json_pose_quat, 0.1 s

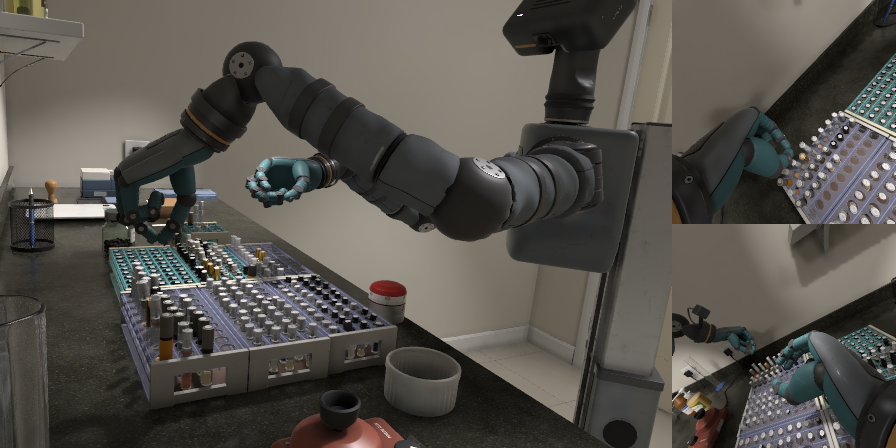R 476 193 199, -27 90 -34, 93 34 14, 22, tips 15 29 123, 24 65 125, 6 66 125, -10 40 65, -22 39 59. L 520 444 173, 5 -13 -99, -91 -40 0, 0, tips 16 -39 121, 17 -52 121, 6 -44 72, -10 -40 65, -21 -39 58. Camera 153 969 332, 27 -94 -20, -95 -29 8
{"right": {"position": [0.476, 0.193, 0.199], "rotation": [0.437, -0.436, -0.691, -0.376], "gripper": 0.022, "thumb": [0.015, 0.029, 0.123], "index": [0.024, 0.065, 0.125], "middle": [0.006, 0.066, 0.125], "ring": [-0.010, 0.040, 0.065], "little": [-0.022, 0.039, 0.059]}, "left": {"position": [0.520, 0.444, 0.173], "rotation": [0.040, 0.836, -0.544, 0.058], "gripper": 0.000, "thumb": [0.016, -0.039, 0.121], "index": [0.017, -0.052, 0.121], "middle": [0.006, -0.044, 0.072], "ring": [-0.010, -0.040, 0.065], "little": [-0.021, -0.039, 0.058]}}

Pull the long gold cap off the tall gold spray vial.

{"right": {"position": [0.474, 0.198, 0.197], "rotation": [0.436, -0.437, -0.691, -0.376], "gripper": 0.028, "thumb": [0.015, 0.025, 0.124], "index": [0.024, 0.068, 0.125], "middle": [0.006, 0.068, 0.125], "ring": [-0.010, 0.040, 0.066], "little": [-0.021, 0.038, 0.059]}, "left": {"position": [0.525, 0.443, 0.159], "rotation": [0.038, 0.837, -0.543, 0.060], "gripper": 0.002, "thumb": [0.015, -0.027, 0.125], "index": [0.015, -0.067, 0.126], "middle": [0.006, -0.043, 0.074], "ring": [-0.010, -0.040, 0.067], "little": [-0.021, -0.039, 0.059]}}
